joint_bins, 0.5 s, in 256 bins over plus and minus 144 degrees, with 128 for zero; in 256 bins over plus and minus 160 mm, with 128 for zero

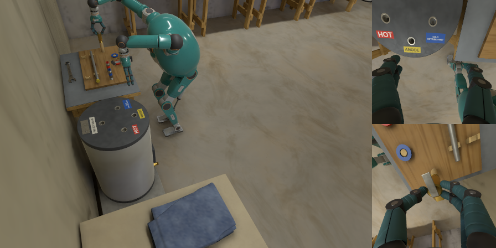R joints 120 88 -78 104 107 -95 63, 493 -308 972, 1 0 -100, 94 -33 0, 25, tips 0 -22 145, 12 20 147, -12 20 147. L joints 29 127 5 99 -55 90 -72, 424 428 1029, 0 0 -100, 0 -100 0, 126, tips 0 75 145, 12 -74 147, -12 -74 147. Torso joints 378. Base. Camera 611 1774 2001, -28 -63 -73, -93 38 3

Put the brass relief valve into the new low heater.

128 128 128 128 128 128 128 11 128 148 116 128 113 120 128 113 120 128 128 128 128 128 128 128 255 128 128 128 128 128 128 128 128 128 128 128 128 128
